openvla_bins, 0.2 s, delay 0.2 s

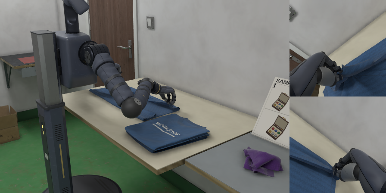R 143 31 1864, 33 80 50, 75 -54 38, 0, tips 15 41 125, 22 51 126, 3 51 125, -12 47 122, -28 49 109. L -179 -127 2195, 25 85 46, -78 46 -43, 0, tips 15 -38 125, 22 -52 126, 4 -49 126, -13 -47 121, -28 -48 109. Base. Camera 1489, -2 -95 -32

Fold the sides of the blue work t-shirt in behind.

127 131 127 130 128 127 0 128 128 128 128 128 128 128 128 128 128 128 128 128 128 128 124 136 128 129 128 127 0 128 128 128 128 128 128 128 128 128 128 128 128 128 128 128 128 128 128
